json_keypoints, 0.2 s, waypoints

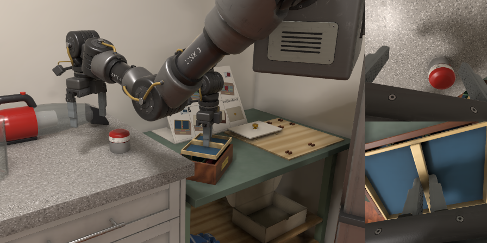R 391 -224 875, 0 0 -100, 8 -100 0, 11. L 626 97 1019, 0 0 -100, 0 -100 0, 110. Base. Camera -72 866 1339, 43 -84 -31, -89 -46 1
{"right": {"points": [391.0, -224.5, 994.6, 390.0, -208.9, 874.6, 392.4, -239.8, 874.6]}, "left": {"points": [625.7, 97.0, 1138.9, 625.7, 32.0, 1018.9, 625.7, 162.0, 1019.0]}, "base": [0.0, 0.0, 0.000]}

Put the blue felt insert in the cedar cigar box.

{"right": {"points": [389.1, -211.9, 992.6, 388.5, -201.9, 872.6, 390.0, -221.8, 872.6]}, "left": {"points": [625.5, 96.6, 1139.1, 625.5, 31.6, 1019.1, 625.5, 161.6, 1019.1]}, "base": [0.0, -0.1, 0.000]}
